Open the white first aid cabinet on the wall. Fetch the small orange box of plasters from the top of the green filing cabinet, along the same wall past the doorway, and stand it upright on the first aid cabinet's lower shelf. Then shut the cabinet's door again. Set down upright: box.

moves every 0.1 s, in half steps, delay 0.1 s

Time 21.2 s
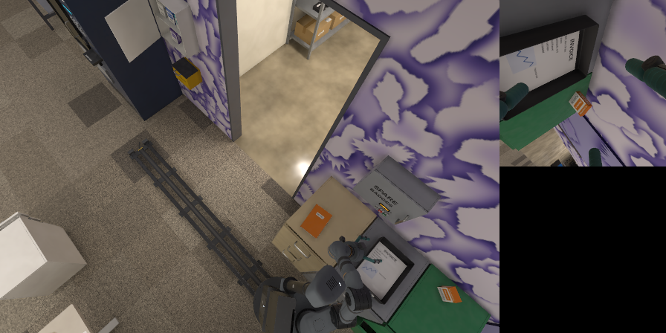C568 R675881273579561501508487599128e622805222

B547468485
B544471486
B541473487
B538476487
B535478488
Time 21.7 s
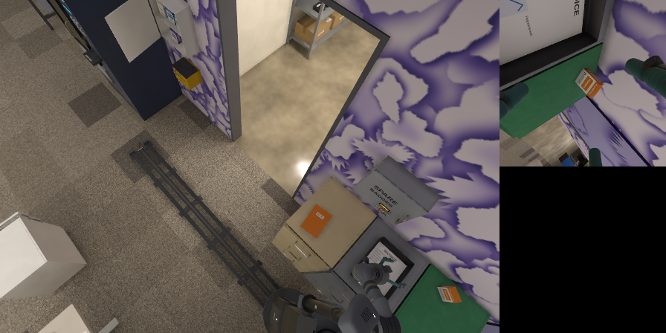C568 R701881245579561497514487598128e645805197

B531481490
B528484492
B524486493
B519488494
B515491495
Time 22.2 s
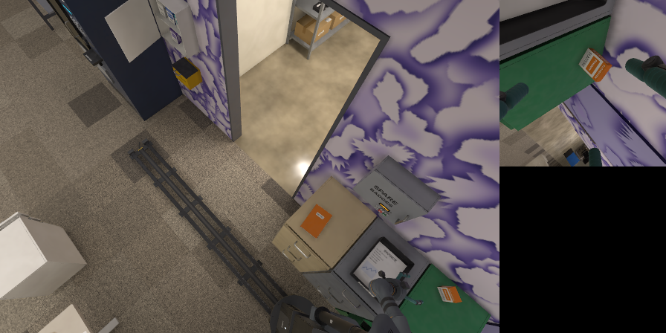C568 R717881228579561494517487598128e660805182

B511494496
B507496497
hold
hold
hold
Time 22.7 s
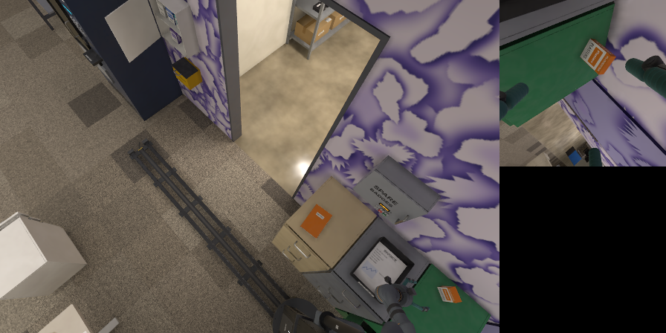C568 R722881222579561493519487597128e665805177

hold
hold
R504502499
R521508498503500500500
R542516497507498501500
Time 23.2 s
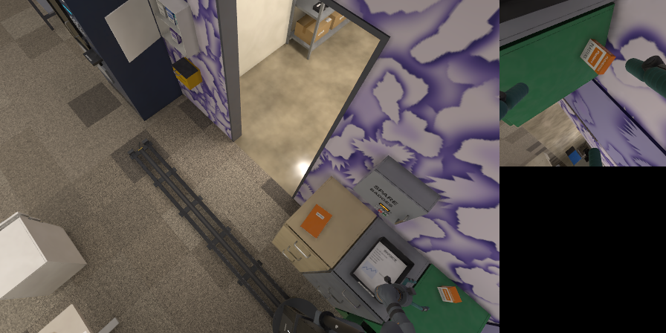C568 R722881222579561493519487597128e664805177

R569526495509496503500
R589532492511496503500
R598538495514496505500
R599540496514496505500
R599542496516496504500
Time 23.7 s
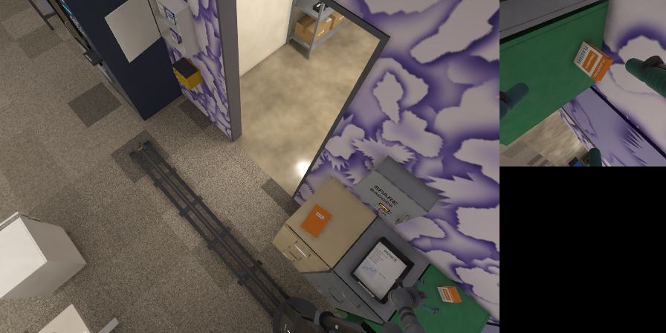C568 R741888221578563499518480596128e673807175

R598544497514496503500
R596548496514498503500
R595550497514498503500
R591548499514498503500
R581544500513498504500
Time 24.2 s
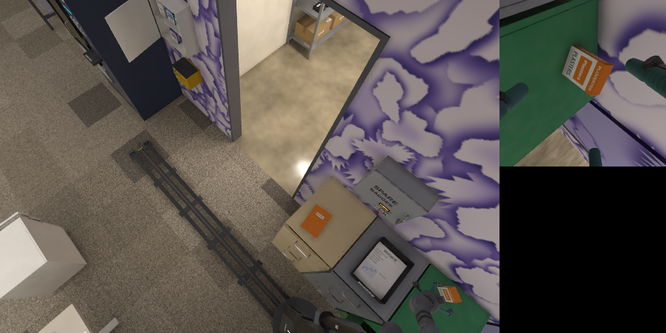C568 R768901220576565508517469593128e688815175

R561534501509498503500
R542522499507498501500
R521510501
hold
hold
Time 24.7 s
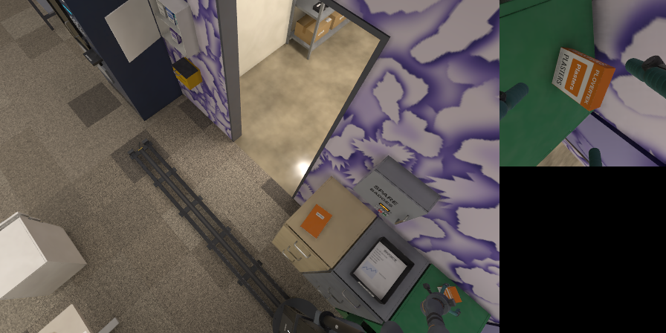C568 R782909220574566513518463591128e699822175

hold
hold
hold
R514514503
R530528507500498497500
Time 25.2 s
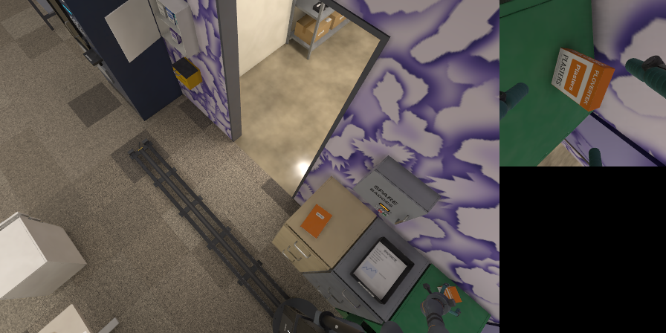C568 R783909220574566513517462591128e699822175

R545544511
R551550511500498500495
R545546508
R535536507501500499487
R528526505501500499500
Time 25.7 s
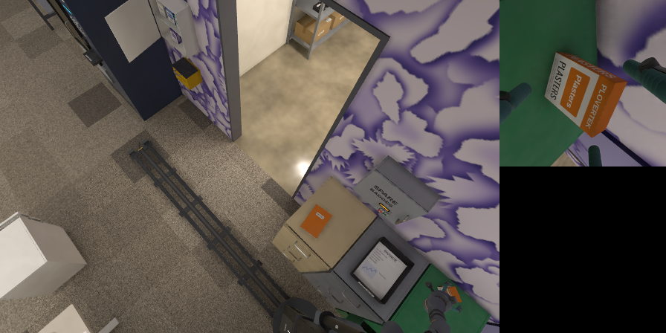C568 R794921222574566513516463591122e707833179

R523520503
R514512503
hold
hold
hold
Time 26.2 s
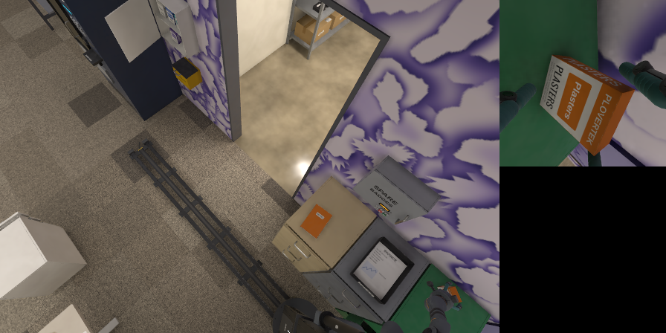C568 R798924223574565514516462591114e711838180

hold
R500500500500500500476
hold
hold
hold
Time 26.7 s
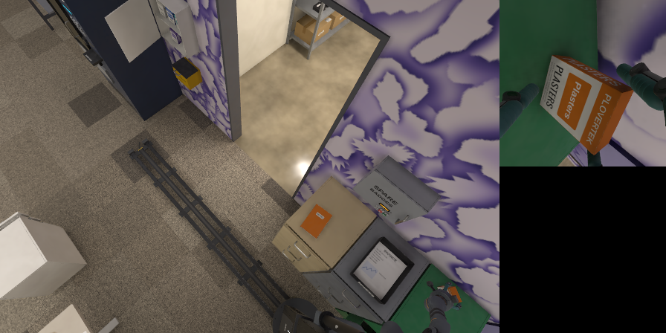C568 R798924223574565514516462591104e711838180

hold
hold
R500500500
R496484499
R486464497500500500496
